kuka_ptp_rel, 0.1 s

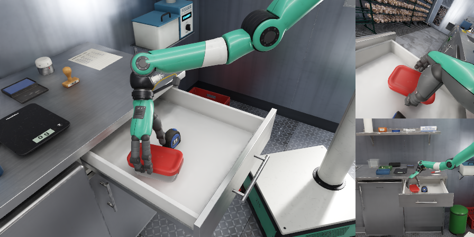R joints -2 44 42 38 -77 -62, 763 161 82, -17 10 -98, 48 88 0, 103, tips 21 -2 153, 30 121 155, 6 121 155. Camera 771 727 660, -12 -77 -62, -98 18 -4

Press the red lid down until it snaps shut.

PTP_REL {A1 -0.13, A2 -0.89, A3 2.58, A4 0.35, A5 0.15, A6 1.35}
GRIP(110.6)
